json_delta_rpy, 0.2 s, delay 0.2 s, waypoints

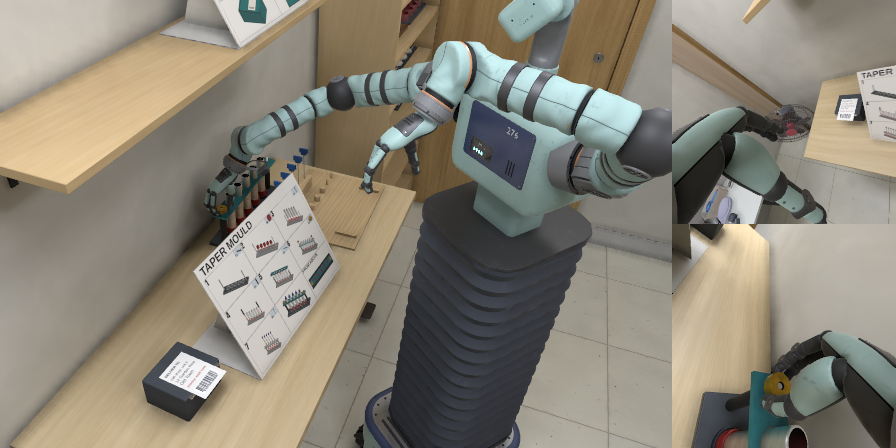R 531 -478 129, 0 0 -100, 99 11 0, 22, tips 13 22 104, 20 56 105, 5 58 106. L 440 113 551, 0 0 -100, -100 0 0, 81, tips 13 10 103, 18 -89 104, 3 -90 105. Base. Camera 949 743 1067, -43 -67 -61, -86 51 5

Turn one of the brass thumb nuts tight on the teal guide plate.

{"right": {"position": {"x": -0.1, "y": 0.1, "z": -0.4}, "rotation": {"roll": 0.3, "pitch": 0.2, "yaw": -10.0}, "grip": 0.07, "thumb": {"thumb_x": 3.3, "thumb_y": 30.5, "thumb_z": -12.4}, "index": {"index_x": -2.0, "index_y": -15.0, "index_z": -5.5}, "middle": {"middle_x": -1.0, "middle_y": -16.0, "middle_z": -7.5}}, "left": {"position": {"x": -0.8, "y": 0.1, "z": 0.4}, "rotation": {"roll": -0.2, "pitch": -0.1, "yaw": -0.1}}, "base": {"forward": -0.2, "left": -0.2, "turn_left": 0.0}}
